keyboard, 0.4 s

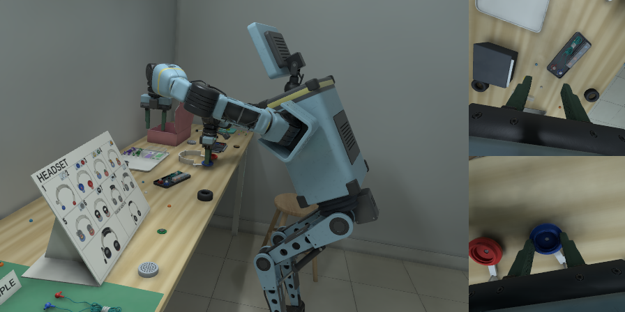R -71 553 1646, 0 100 -1, -12 -1 -99, 43. L -278 355 1414, 0 100 0, 100 0 -6, 50. Base. Camera 586, 3 30 95, 99 -10 0

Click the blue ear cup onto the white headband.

R> f4 x10
